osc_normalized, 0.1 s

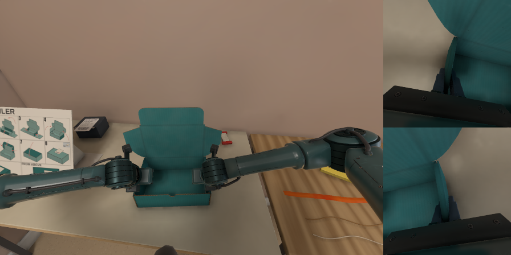R 467 -119 25, 52 -5 -86, -10 -99 -1, 9. L 489 117 41, 53 -6 -84, -10 -99 1, 13. Base. Camera 116 -13 525, 81 -12 -58, -14 -99 0

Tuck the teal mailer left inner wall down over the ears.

[0.000, 0.000, 0.000, 0.000, 0.000, 0.000, 0.88, -0.003, 0.005, -0.005, 0.000, 0.000, 0.000, 0.82, 0.000, 0.000, 0.000]
